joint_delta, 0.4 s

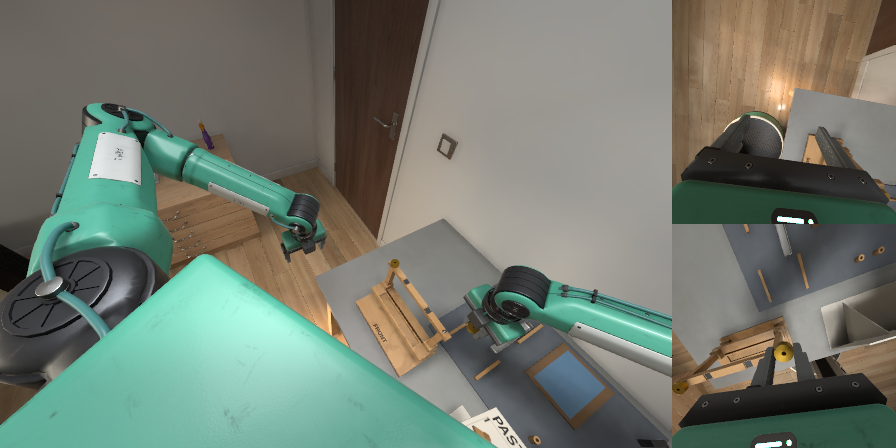R joints 79 39 -107 117 69 -74 -57, 459 -144 315, 2 -3 -100, -64 -77 0, 26. L joints 88 65 -122 127 -122 70 130, 417 342 311, 8 15 -98, 86 -51 -1, 97. Torso joints 907. Base. Head 32 50. Camera 122 43 933, 54 34 -77, 53 -85 0

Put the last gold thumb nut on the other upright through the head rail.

R471434484482464508472474
